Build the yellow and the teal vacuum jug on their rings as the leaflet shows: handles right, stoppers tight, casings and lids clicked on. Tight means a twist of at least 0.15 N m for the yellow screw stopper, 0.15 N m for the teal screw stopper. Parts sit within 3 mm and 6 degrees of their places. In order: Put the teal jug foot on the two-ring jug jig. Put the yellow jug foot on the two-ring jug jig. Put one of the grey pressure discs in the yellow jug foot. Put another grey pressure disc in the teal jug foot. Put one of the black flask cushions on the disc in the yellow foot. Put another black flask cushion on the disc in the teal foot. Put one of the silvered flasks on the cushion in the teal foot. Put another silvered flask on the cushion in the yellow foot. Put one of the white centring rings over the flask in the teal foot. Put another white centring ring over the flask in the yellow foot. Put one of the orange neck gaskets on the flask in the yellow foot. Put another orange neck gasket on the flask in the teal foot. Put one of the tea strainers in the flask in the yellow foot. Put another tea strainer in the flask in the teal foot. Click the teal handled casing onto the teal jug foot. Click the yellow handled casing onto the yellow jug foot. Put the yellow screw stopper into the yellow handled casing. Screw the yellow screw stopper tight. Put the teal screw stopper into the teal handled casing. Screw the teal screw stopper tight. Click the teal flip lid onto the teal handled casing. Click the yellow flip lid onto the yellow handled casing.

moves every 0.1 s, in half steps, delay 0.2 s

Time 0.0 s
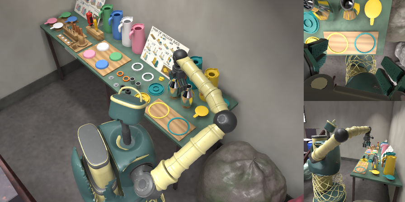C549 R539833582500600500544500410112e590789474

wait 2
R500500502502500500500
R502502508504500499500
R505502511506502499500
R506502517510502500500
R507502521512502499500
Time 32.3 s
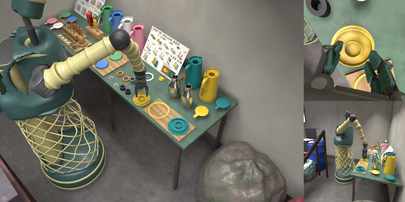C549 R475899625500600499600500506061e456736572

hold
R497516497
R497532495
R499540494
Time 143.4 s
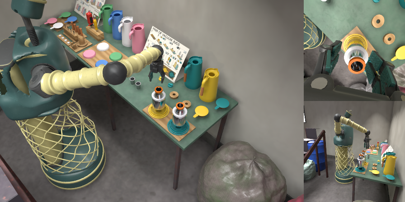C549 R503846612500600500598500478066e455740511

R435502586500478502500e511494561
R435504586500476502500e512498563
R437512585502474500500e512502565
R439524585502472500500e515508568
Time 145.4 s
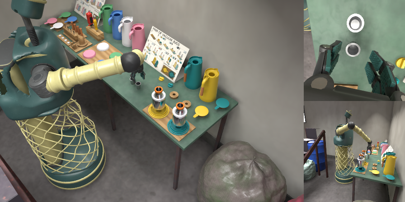C549 R469890657499600500586500551066e469764558

R497550497
R500542498
R498524498
hold
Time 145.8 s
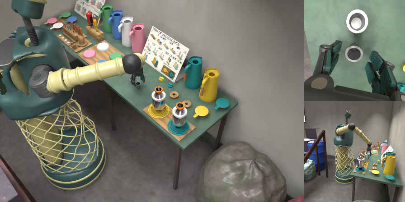C549 R468899656500600500586500551066e470768560

hold
R500498502
R500498502500498500460
R498500502500498500460
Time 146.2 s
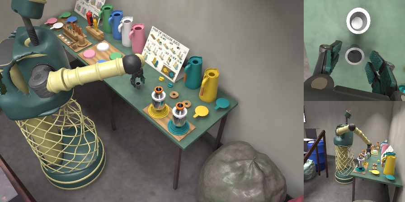C549 R468901656500600500586500551066e470770561

R498500500500500500460
R500500500500500500460
R502496500
R502472498500502500500e498486490
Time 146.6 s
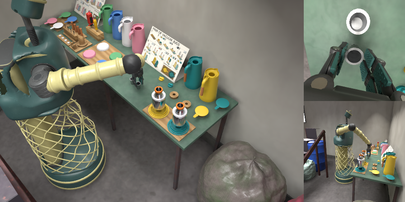C549 R468901656500600500585500552041e470770561

R503442495500504500500e495466477
R509416484500506500500e491450459
R518406469500506502500e488444445
R531410452498506502500e486448436
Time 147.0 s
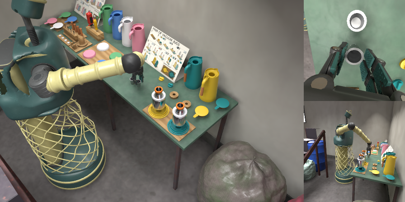C549 R469892655501600500586499550041e470766558

R540418440498508502500e485454423
R545424433498508502500e484462418
R548426428500508500500e480464418
R546428429500506500500e477464421
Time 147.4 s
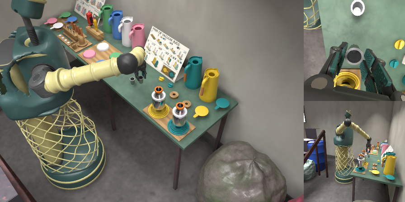C549 R476873644500600500589500546041e467754544

R546428429498506500500e476468425
R548428428498508500500e476474425
R546430429498508500500e472474428
R546428431498506500500e471476435
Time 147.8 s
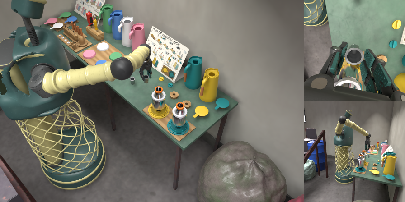C549 R486857628500600500591500541041e462746526

R546428431500506500500e470478437
R546428431500508500500e470482439
R546432429498508500500e472486445
R547452426498508500500e477494452
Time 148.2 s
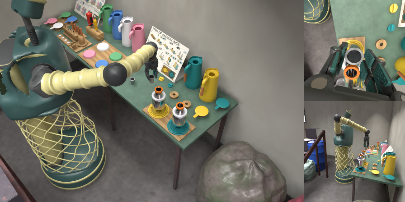C549 R497841612500600501593500536041e455741510

R546476431498510500500e482502457
R531516454498508498500
R514540481500506498500
R503532497
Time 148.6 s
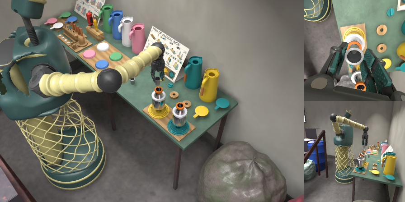C549 R507833597499600500596500529041e450740498

hold
hold
R498500500
hold
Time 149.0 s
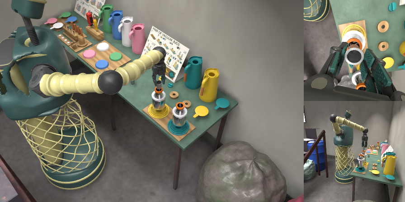C549 R508838596500600500596500528041e451742497

R501502504
R499502506
R499500504
hold
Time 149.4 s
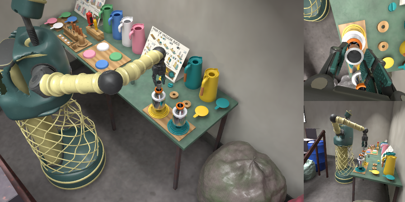C549 R508839596500600500596500528041e451742497

hold
hold
R498526498
R497552497498500500500e513526501
R499560496
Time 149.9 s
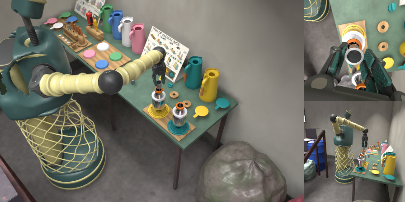C549 R508839597500600500596500528041e451742498

R500552498
R500536498
R498526500
R498514500
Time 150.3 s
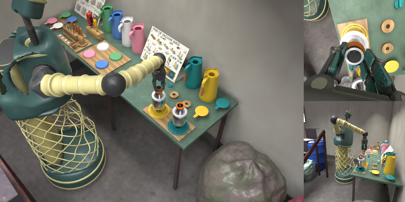C549 R508851596499600500596501528041e454747499

hold
hold
R500502502500500500525
hold
hold
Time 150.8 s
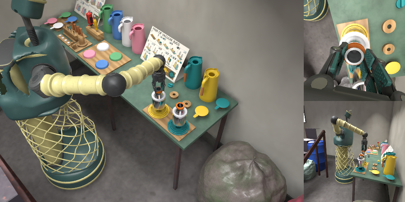C549 R507854596500600500596501528041e454748499

hold
hold
hold
R500484502
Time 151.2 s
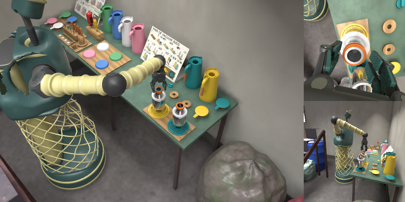C549 R507854596499600500596501528066e455749500

R498460502e492488492
R489448515
R472450539
R460476560
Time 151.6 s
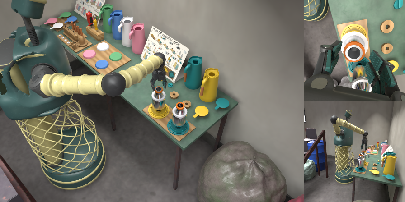C549 R507848596500600500596500528066e454747499

R452514570e514494546
R450544572e524510552
R450552572e525510558
R450550572e524510562
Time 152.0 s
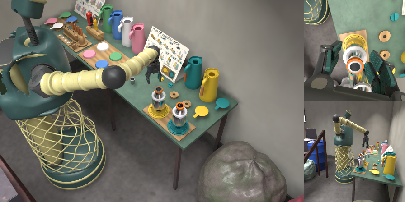C549 R498847609500600499596500528066e454742506

R448550573e524514562
R450550572
R450552572
R450552572e520518573
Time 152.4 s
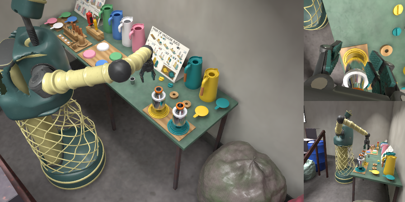C549 R487858625500600499596501528066e460745520

R449550575e518524574
R448550573e517526576
R450550570
R450550570
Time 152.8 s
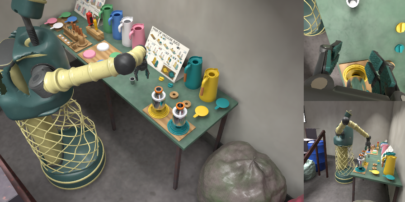C549 R476870641500600499596501528066e464749537

R450550570e507528580
R450550572e507534578
R452550570e503532577
R458542560e499528570
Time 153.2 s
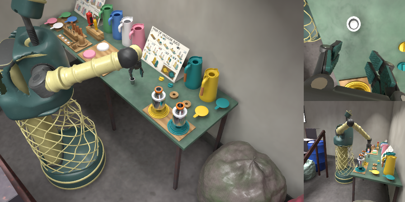C549 R465881657500600499596501528066e467754556

R467532546e497522554
R478520529
R490508510
hold
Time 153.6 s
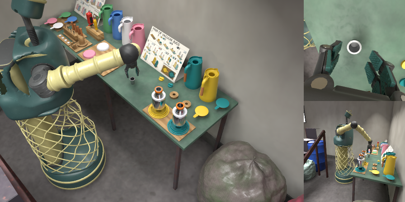C549 R456889669500600499596501528066e467761572

hold
R500500500
hold
R500498498
R501498496
hold
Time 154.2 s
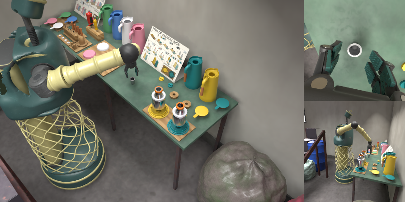C549 R456890669500600499596501528066e466761573

R500500500
hold
R500504500
R500526500
R500548502502500500500e506532511
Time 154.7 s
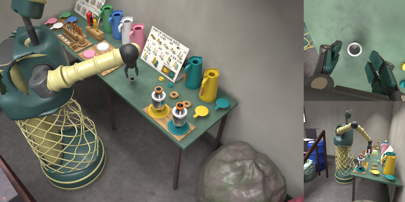C549 R456890669500600499596501528066e466761573

R501550504e506536511
R500540502e505528511
R498522502
R500508500
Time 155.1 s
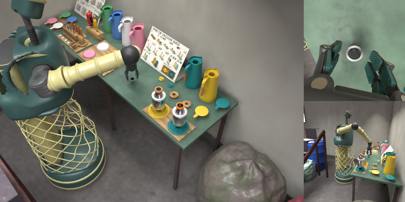C549 R456898669499600500596501528066e467766575

R500500500
hold
R498500500
hold
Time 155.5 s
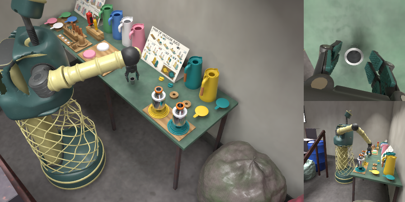C549 R456901669500600500596500528066e468768576

R498500500
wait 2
R498500500500500500460
R498500500500500500460
R500500500500500500460
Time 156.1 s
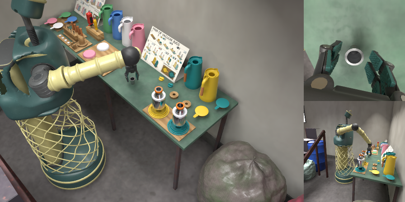C549 R456901669500600500596500528066e468768576

R500500500500500500460
R500500500500500500490
R500500500500500500490
R499486496500500500490
R500462492
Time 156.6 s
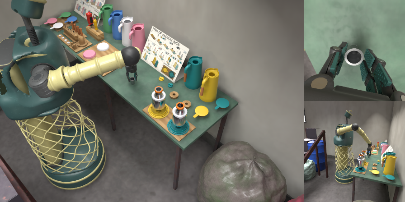C549 R456901669500600500596500528041e468768576

R505438476e498460462
R513426454e498452435
R514428433e495448421
R516432425e493450413
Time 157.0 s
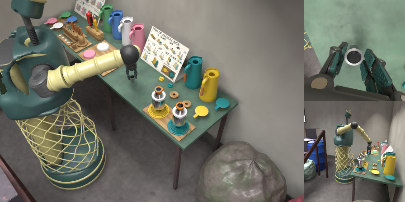C549 R457891665500600500596500528041e467762572

R518434422e491452410
R517434420e486454409
R517436418e482458408
R519436416e478462407
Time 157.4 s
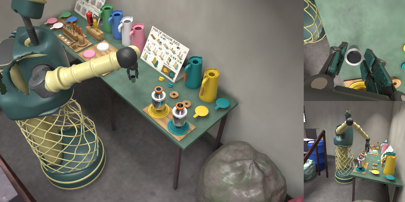C549 R460876649500600501596500528041e466751553

R519436418e475466403
R517434420e471468406
R517436420e468470409
R519436418e462470408
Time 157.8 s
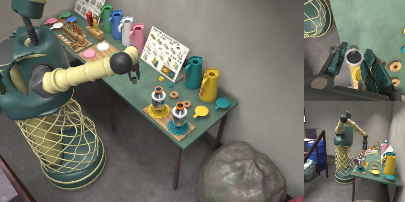C549 R464862631500600501596500528041e461742531

R517436418e460478409
R517434420e458482409
R517436420e455486416
R518436422e453488418
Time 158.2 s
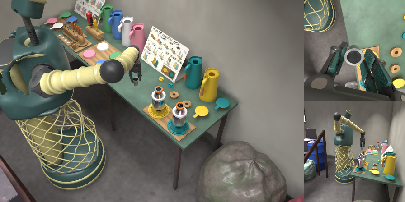C549 R468848613500600501596500528041e453736510

R516444431e458492429
R513458446e467494450
R509474465e479498470
Re492500490
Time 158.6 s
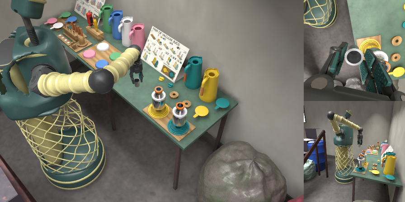C549 R471835597500600501596500528041e442733491

R500498498498500500500
hold
hold
hold
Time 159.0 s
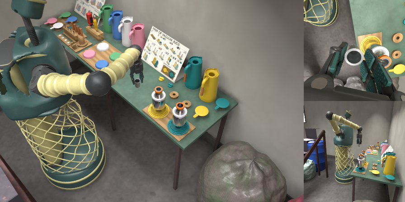C549 R472833594500600500596500528041e439733487

R500500502
R503498503
R503498503
hold
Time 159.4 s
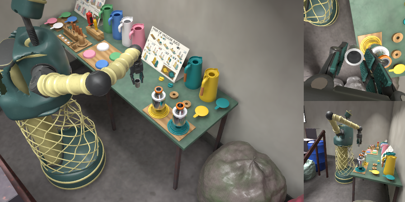C549 R472833594500600500596500528041e440733487

hold
hold
B500500496
B500500487
B500500476
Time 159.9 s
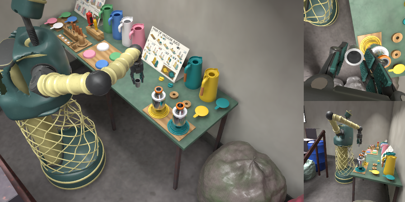C549 R473833594500600500596500528041e440733487

R499498496 B500500466
B500500457
R498500498 B500500449
R498500498 B500500442
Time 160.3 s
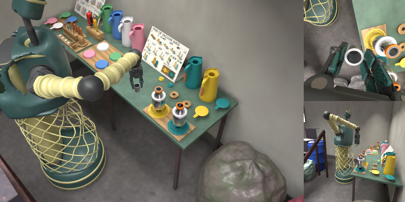C549 R472832581500600500598500520041e432733479

B500500436
B500500430
R498498500500502500500 B500500425
R498498500 B500500423
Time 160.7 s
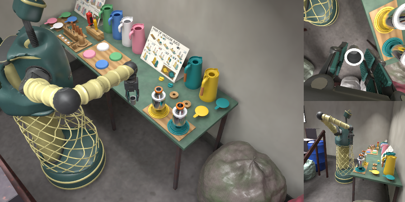C549 R466833552500600500600500501041e409733460

B500500422
B500500421
B500500423
B500500423
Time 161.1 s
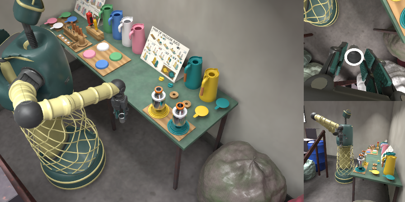C549 R450833518500600500597500477041e373733442

B500500427
B500500432
B500500439
B500500445
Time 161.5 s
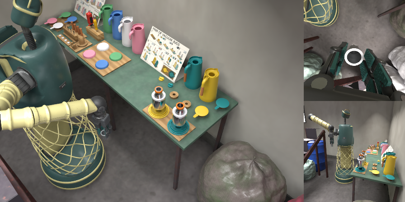C549 R428832489500600501589500455041e335733433

R502500502 B500500452
R502500502 B500500461
B500500470
R503500503 B500500480
